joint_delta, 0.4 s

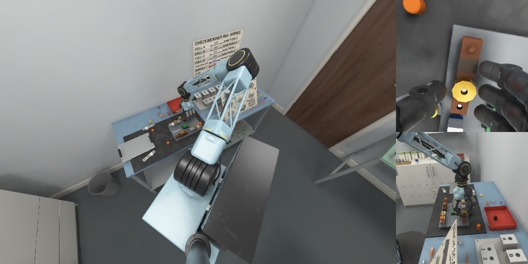R joints 91 66 53 105 -72 51 -157, 455 -510 85, 0 0 -100, -92 39 0, 37, tips 0 -31 176, 30 27 178, 0 30 178, -30 27 178. Torso joints 626. Base. Camera -24 140 967, 28 -50 -82, -87 -49 0

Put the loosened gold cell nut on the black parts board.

R490475482503531483712499t500499500i500501500m500500500r500501500 T501 B500500500
